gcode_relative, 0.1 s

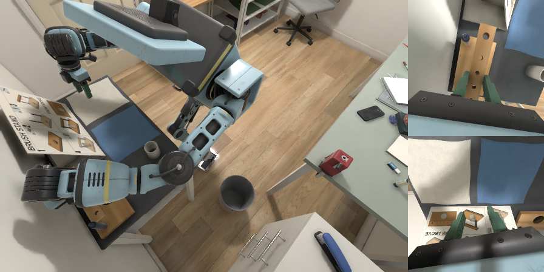R 434 -271 943, 15 3 -99, -20 98 0, 50. L 658 94 918, -2 -20 -98, -100 5 1, 31. Base. Camera 497 475 1567, -38 -32 -87, -69 72 3

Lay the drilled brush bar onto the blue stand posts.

T2 G91 G1 X11.0 Y-0.5 Z-0.1 A0.0 B0.0 C0.0 S0.3
